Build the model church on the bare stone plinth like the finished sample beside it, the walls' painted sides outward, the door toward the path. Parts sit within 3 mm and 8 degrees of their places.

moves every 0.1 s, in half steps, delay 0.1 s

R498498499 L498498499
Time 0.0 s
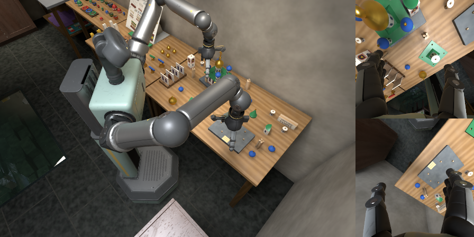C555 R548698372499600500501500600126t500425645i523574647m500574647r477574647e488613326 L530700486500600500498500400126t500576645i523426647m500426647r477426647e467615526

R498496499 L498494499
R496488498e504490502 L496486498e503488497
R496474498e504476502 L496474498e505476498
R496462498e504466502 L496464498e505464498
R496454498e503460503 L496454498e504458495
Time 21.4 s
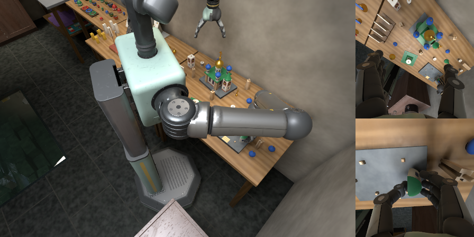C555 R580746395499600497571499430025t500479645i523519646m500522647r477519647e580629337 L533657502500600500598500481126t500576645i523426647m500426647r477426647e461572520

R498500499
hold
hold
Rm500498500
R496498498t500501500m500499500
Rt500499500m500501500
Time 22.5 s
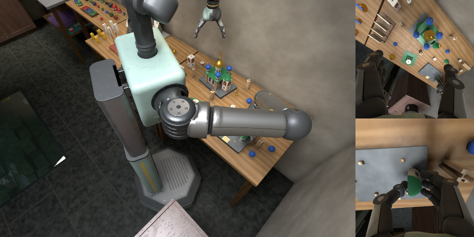C555 R580746395499600497571499430028t500478646i523520646m500523647r477520647e579629338 L533657502500600500598500481126t500576645i523426647m500426647r477426647e461572520

Rt500493500i500507501m500507500r500507500
Rm500504500
Rm500501500
Rt500500499i500501500m500497500r500500499
R498488499t500497499i500503500m500501500r500503500
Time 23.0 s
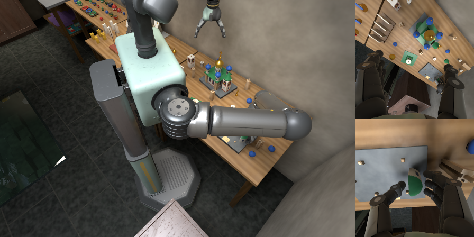C555 R580746395499600497571499430042t500470646i523527647m500530647r477527647e579629338 L533657502500600500598500481126t500576645i523426647m500426647r477426647e461572520

R498474499t500495499i500505499m500503499r500505500
R505452493500504500500i500505500
R515430489501510498500t500497500m500503500
R538426477499520497500
R563432463500526496500
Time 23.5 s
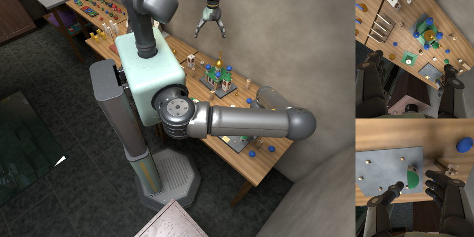C555 R581737394499600497569498427048t500466645i523532647m500532646r477532647e579623334 L533657502500600500598500481126t500576645i523426647m500426647r477426647e461572520

R572456458500526496500
R569480459499522497500
R547504470499516497500
R524520484499510497500
R505522493
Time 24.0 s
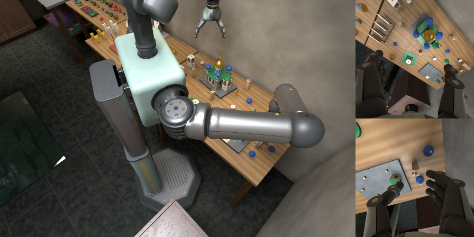C555 R597727385501600497553496415049t500466645i523532647m500533647r477532647e578618326 L533657502500600500598500481126t500576645i523426647m500426647r477426647e461572520

R498516499
R498506499
hold
hold
R498506499t500501500i500499500m500499500r500499500
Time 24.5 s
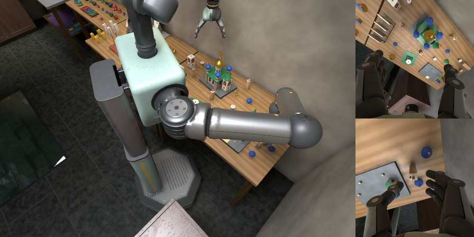C555 R599731384502600496550496414049t500466645i523532647m500533647r477532647e578620326 L533657502500600500598500481126t500576645i523426647m500426647r477426647e461572520

R498514499t500504500i500495500m500495500r500496500
R498526499t500508500i500492500m500492500r500492500
R498536499t500510500i500489500m500489500r500490500
R498534499t500512500i500489500m500488500r500488500
R498526499t500512500i500488500m500488500r500488500
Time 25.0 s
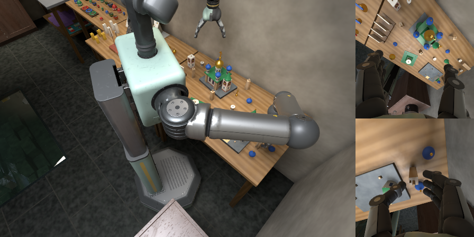C555 R599738384502600496550496414034t500473645i523524647m500524647r477524647e579624328 L533657502500600500598500481126t500576645i523426647m500426647r477426647e461572520

R498518499t500504500i500499500m500499500r500499500
R498512499t500504499i500497499m500497499r500498499
R499508497t500507498i500496499m500495499r500497499
R499504497t500509497i500493498m500493498r500494499
R496502498i500495499
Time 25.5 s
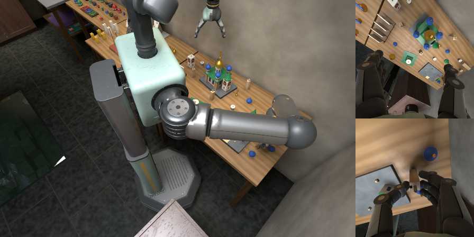C555 R599742384502600496550496414019t500481644i523517646m500518647r477518646e579627329 L533657502500600500598500481126t500576645i523426647m500426647r477426647e461572520

Ri500497499m500493498
R498500499i500498500
Rm500492498r500499500
R499498497
R496486498
R495468502
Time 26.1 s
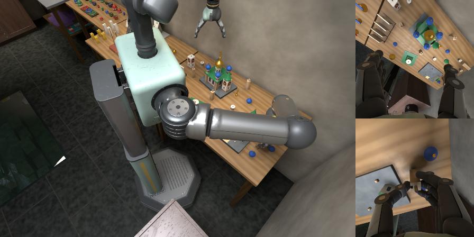C555 R599742384502600496550496414017t500483644i523511645m500518647r477512645e579627329 L533657502500600500598500481126t500576645i523426647m500426647r477426647e461572520

R487444516498494499500e501464509 Le504500500
R475430535498488499500e503454525
R462426556497484497500
R452434569495482496500m500491497r500499500
R450454572494482498500
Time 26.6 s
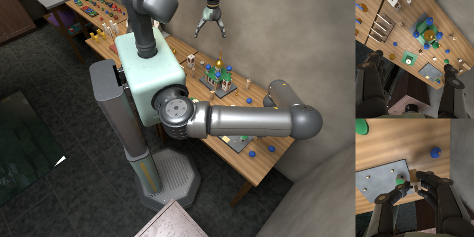C555 R594728391503600495557494418017t500484644i523511645m500518647r477512645e579618332 L533656502500600500598500481126t500576645i523426647m500426647r477426647e461571520

R454480568496484498500
R465516548498486499500
R478544528499488497500
R488546512499492497500
R495534502
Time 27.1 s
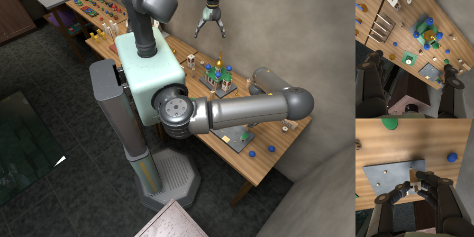C555 R584728407507599492568490428017t500484644i523511645m500518647r477511645e579618348 L533657503500600500598500481126t500576645i523426647m500426647r477426647e461571520

R499520497500498500500
R499512497
R498504499
hold
hold
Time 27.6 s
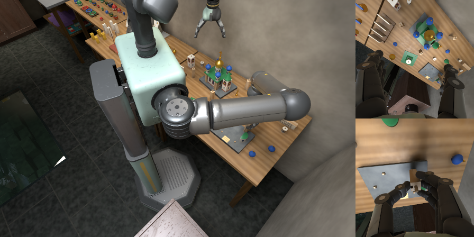C555 R583733407507599492569489429017t500484644i523511645m500518647r477511645e579621350 L533657502500600500598500481126t500576645i523426647m500426647r477426647e461571520

hold
R498502499502502501500
R499508502
R500510500502502501500t500505499m500490497
R499510497
R497512497
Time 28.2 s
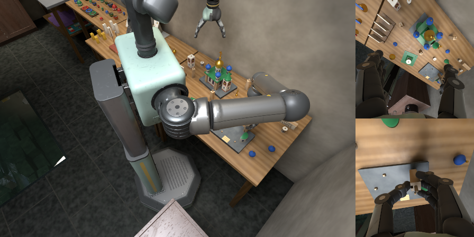C555 R584735407506600493568490428017t500483644i523511645m500518647r477511645e579622350 L533657502500600500598500481126t500576645i523426647m500426647r477426647e461571520

R496512498
R498510499
R499506497
R499504497
hold
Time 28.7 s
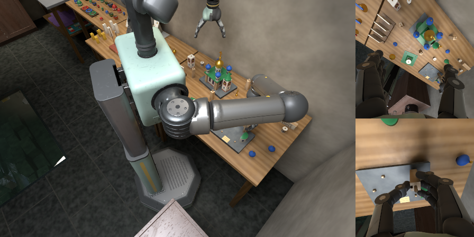C555 R583737408506600493568491428017t500483645i523511645m500518647r477511645e579624351 L533657502500600500598500481126t500576645i523426647m500426647r477426647e461571520

R499500497
hold
Rt500505499i500499500m500492498
Rt500502500m500497500
Rt500499500i500501500m500501500
Rr500501500
Rt500498500i500502500r500502500
R499498497i500502500m500501500
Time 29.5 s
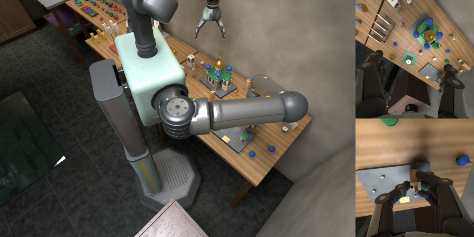C555 R583738407506600493568491428020t500482645i523511645m500520647r477512645e579625351 L533657502500600500598500481126t500576645i523426647m500426647r477426647e461572520

Rt500496500i500504500m500503500r500504500
Rt500493500i500509501m500506500r500509501
Rt500493500i500510501m500505499r500510501
R498498499i500509501m500503499
Rr500505500
R498496499t500499500 L496498498t500498500i500502500m500502500r500502500
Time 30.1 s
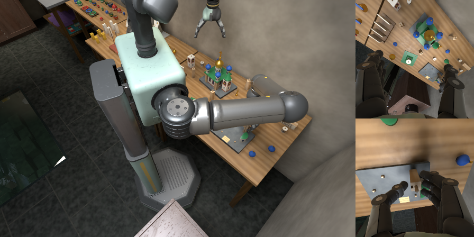C555 R583737407506600493568491428032t500475645i523521646m500525647r477522646e579624351 L533657502500600500598500481126t500576645i523426647m500426647r477426647e461571520

R499484497t500496500i500504500m500503500r500505500 L491496505t500495500i500505500m500505500r500505500
R500468496i500504500 L486500514t500492500i500508500m500508500r500508500
R505444487502500501500t500497500 L475526529500502500500t500490500i500510500m500510500r500510500
R513428475503500503500 L465556542t500490500i500511500m500511500r500511500
R528430449507500505500 L460574548501502503500t500491500i500511500m500511500r500511500
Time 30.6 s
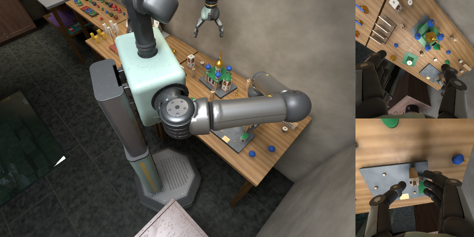C555 R584731406506600494568491428038t500471645i523527647m500527647r477527646e579620348 L530659506500600500598500480117t500568645i523434647m500434647r477434647e458574522

R540446426508500508500 L460580550501502503500t500493500i500511500m500511500r500511500
R546462415508500508500 L461584547501502503500t500494500i500511500m500511500r500511500e478568536
R544474421506500507500e486482425 L463586543502504501500t500494500i500511500m500511500r500511500e480570533
R530490443 L467592538502504501500t500493500i500511500m500511500r500511500e486570529
R518500468502500501500 L473596534502502501500t500492499i500511500m500511500r500511500e494570526
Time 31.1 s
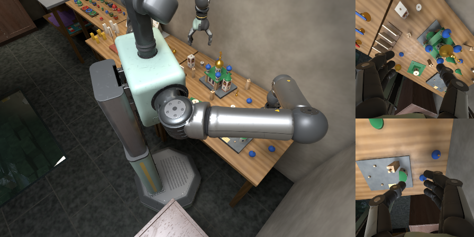C555 R595718389501600500569499427039t500471645i523527647m500528647r477527646e577612325 L519682520498600500597502478090t500558646i523451647m500451647r477451647e450591532

R509508484 L477602529501502503500t500491499i500512500m500512500r500512500e501578524
R503508493 L482602523501504503500t500490500i500511500m500511500r500511500e508570518
L485604515t500490500i500505500m500505500r500505500e510562513
L489604511502502501500t500490500i500504500m500504500r500504500e513558510
L491596505502502501500t500490500e514560508
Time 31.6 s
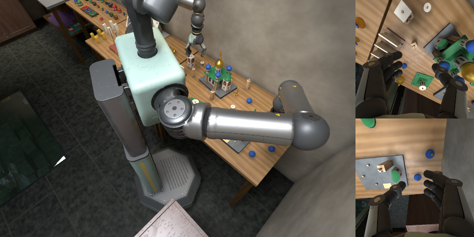C555 R598719384500600501569500427039t500471645i523527647m500528647r477527646e576612321 L514710527495600500597504475064t500547645i523466647m500466647r477466647e450610538

L495584502t500490500e517556505
L496560498t500493499i500505499m500505499r500505499e514538502
Re502504505 L497538497t500499500i500501500m500501500r500501500e511522500
L499520497t500498500e509516499
L499510497e504512502
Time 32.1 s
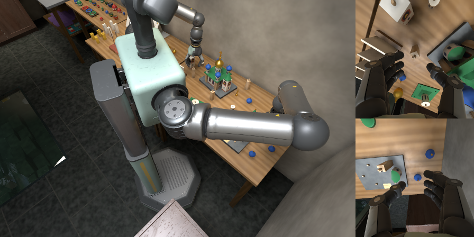C555 R597719384500600500569500427039t500471645i523527647m500528647r477527646e576613321 L512730529495600501596506474049t500536645i523469646m500469646r477469646e453622539

L499504497i500499500m500499500r500499500
hold
R499500497
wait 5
L498498499
hold
hold
L498496499500488500500
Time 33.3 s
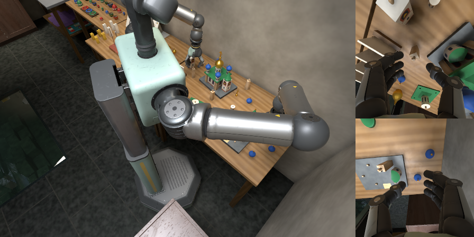C555 R598719384500600501569500427039t500471645i523527647m500528647r477528646e576613321 L513732529495600501596505474049t500535645i523468647m500468647r477468647e453624539

L498494499500472500500
L498492504500454500500
L498492506500440500500
L497496503500448500500
L497502501500464500500
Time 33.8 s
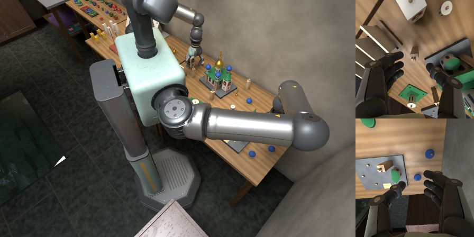C555 R598719384500600501569500427039t500471645i523527647m500528647r477528646e576613321 L512730530495600499600505506049t500535645i523468647m500468647r477468647e452624539

L498506499500482500500
L498506499502492501500
L498504499
hold
hold
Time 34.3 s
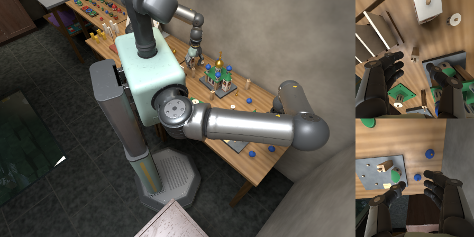C555 R598719384500600501569500427039t500471645i523527647m500528647r477528646e576613321 L512732530495600499597505524049t500535645i523468647m500468647r477468647e452625539

hold
L499504497t500496500i500504500m500504500r500504500
L498514499501500498500t500493500i500507500m500507500r500507500
L498528499t500490500i500510500m500510500r500510500
L499536497t500488500i500512500m500512500r500512500
L499532497t500487500i500512500m500512500r500512500
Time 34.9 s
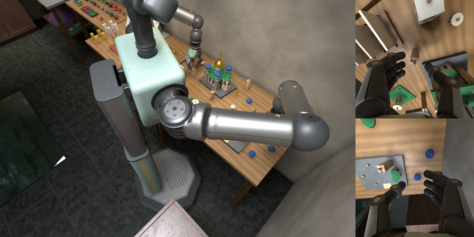C555 R598719384500600501569500427039t500471645i523527647m500528647r477527646e576613321 L512736530495600499597505524039t500530645i523473647m500473647r477473647e453626539

L498524499t500493500i500504500m500504500r500504500
L499516497t500495498i500503499m500503499r500503499e513500499
L499510497t500492497i500504498m500505498r500504498
L499506497t500491496i500506498m500506498r500506498
L497504497t500493498
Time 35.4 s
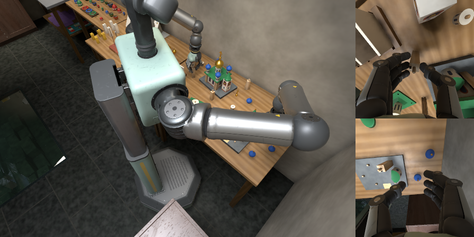C555 R598719384500600501569500427039t500471645i523527647m500528647r477528646e576613321 L512742530495600499597505524020t500519645i523482646m500482647r477482646e455628538

L498502499m500506499
L498502499i500501500m500507498r500501500
Lt500496499m500508498
hold
L496498498
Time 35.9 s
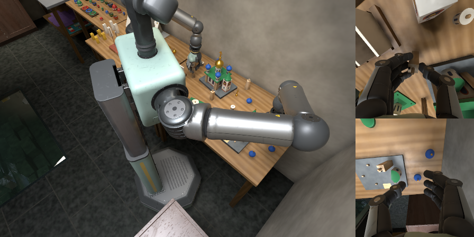C555 R598719384500600501569500427039t500471645i523527647m500528647r477527646e576613321 L512743530496600500597504524017t500516643i523488645m500481647r477488645e456628538

L499484497
L500466496
L504440480500498500500
L507424457500494500500
L512430429500490500500
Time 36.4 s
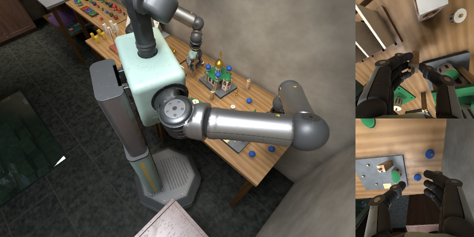C555 R598719384500600500569500427039t500471645i523527647m500528647r477527646e576613321 L513736529496600499597504524017t500516644i523488645m500481647r477488645e454626539

L517448407499490502500
L520464394498490504500e564482492
L521476392499488502500
L521486387499486502500
L521492387499486502500
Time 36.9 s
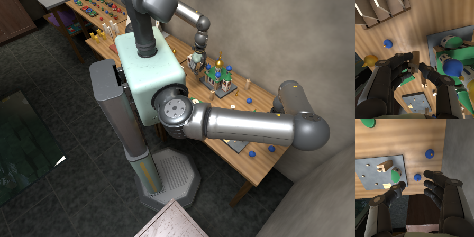C555 R598719384500600501569500427039t500471645i523527647m500528647r477527646e576613321 L519723502495600499594505535017t500516644i523488645m500482647r477488645e463621538

L527494388499484502500
L533494390497484501500e601496460
L541494391497484501500e604492452
L547494398497484501500e603486441
L551494402497484503500m500509497e596486436
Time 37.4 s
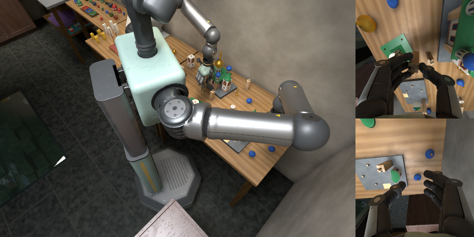C555 R598719384500600501569500427039t500471645i523527647m500528647r477527646e576613321 L528722472494600497588507548017t500516644i523488645m500482647r477488645e489621529

Re502498505 L560494404497484501500e590492429
L564494408499486502500e585508425
L567494413499486502500e576510427
L570498414497486501500e568510420
L575498419498486499500
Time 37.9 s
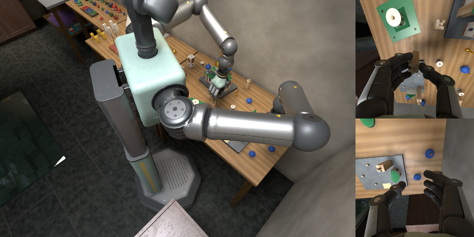C555 R598719384500600501569500427039t500471645i523527647m500528647r477528646e576613321 L546720447492600495580510559017t500516644i523488645m500482647r477488645e514620510

L575506419498488499500
L573512422498490499500
L563532431500490500500
L549544445500492500500
L528544468498494499500
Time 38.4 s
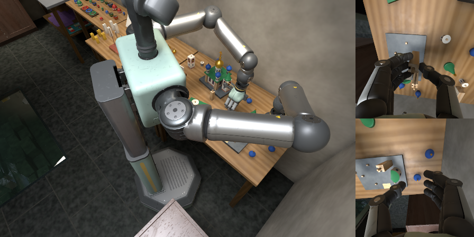C555 R598719384500600501569500427039t500471645i523527647m500528647r477527646e576613321 L566726427491599493573511567017t500516644i523488645m500482647r477488645e529625487

L511534489
L500522500
L495512502
hold
L497500501
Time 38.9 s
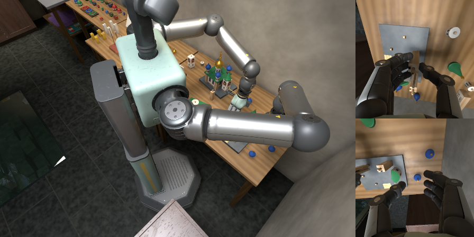C555 R598719384500600501569500427039t500471645i523527647m500528647r477527646e576613321 L569733424492599492572511569017t500516644i523488645m500482647r477488645e531631480

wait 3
L497498501
hold
L497498501
L497498503
hold
hold
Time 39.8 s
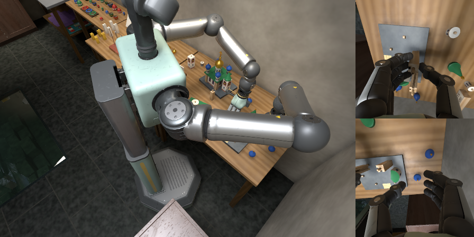C555 R598719384500600501569500427039t500471645i523527647m500528647r477527646e576613321 L569733424492599492572511569017t500516644i523488645m500482647r477488645e531631480

hold
L497502503504498495500
L498506506509496495500t500496499m500510496
L496510505506496496500
L497510503
L497510501
